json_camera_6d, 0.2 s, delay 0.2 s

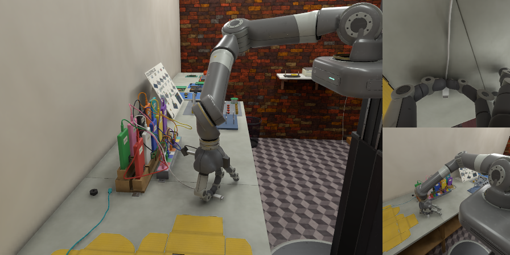R 64 216 959, 5 92 39, 56 -35 75, 0, tips 0 -12 157, 30 119 162, 0 8 160, -30 118 162. Base. Camera 1338, -1 -94 -34
{"arm": {"position": [0.064, 0.216, 0.959], "rotation": [-0.825, -0.181, 0.535, 0.563, -0.352, 0.748], "gripper": 0.000, "thumb": [0.000, -0.012, 0.157], "index": [0.030, 0.119, 0.162], "middle": [0.000, 0.008, 0.160], "ring": [-0.030, 0.118, 0.162]}, "base": [0.000, 0.000, 0.000]}

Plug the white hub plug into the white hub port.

{"arm": {"position": [0.065, 0.213, 0.959], "rotation": [-0.825, -0.181, 0.536, 0.563, -0.355, 0.746], "gripper": 0.001, "thumb": [0.000, -0.010, 0.156], "index": [0.030, 0.116, 0.164], "middle": [0.000, 0.002, 0.157], "ring": [-0.030, 0.116, 0.164]}, "base": [0.000, 0.000, 0.000]}
